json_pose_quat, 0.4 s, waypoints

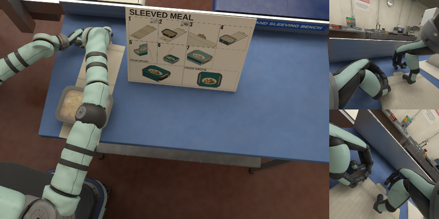R 760 -120 903, -5 0 -100, 99 10 -5, 18, tips 14 18 91, 14 61 92, 5 37 62. L 742 -71 905, 8 -79 -61, -100 -10 0, 0, tips 14 -33 90, 16 -42 92, 6 -37 58. Base. Camera 250 -514 1963, 28 8 -96, 30 -95 1
{"right": {"position": [0.760, -0.120, 0.903], "rotation": [0.021, -0.672, -0.740, 0.018], "gripper": 0.018, "thumb": [0.014, 0.018, 0.091], "index": [0.014, 0.061, 0.092], "middle": [0.005, 0.037, 0.062]}, "left": {"position": [0.742, -0.071, 0.905], "rotation": [0.294, 0.665, -0.604, 0.326], "gripper": 0.000, "thumb": [0.014, -0.033, 0.090], "index": [0.016, -0.042, 0.092], "middle": [0.006, -0.037, 0.058]}, "base": [0.000, 0.000, 0.000]}

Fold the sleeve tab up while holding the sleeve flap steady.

{"right": {"position": [0.759, -0.121, 0.899], "rotation": [0.020, -0.672, -0.741, 0.017], "thumb": [0.014, 0.018, 0.090], "index": [0.013, 0.061, 0.092], "middle": [0.005, 0.036, 0.063]}, "left": {"position": [0.742, -0.071, 0.899], "rotation": [0.294, 0.667, -0.604, 0.323], "thumb": [0.015, -0.039, 0.086], "index": [0.017, -0.036, 0.087], "middle": [0.005, -0.037, 0.058]}}
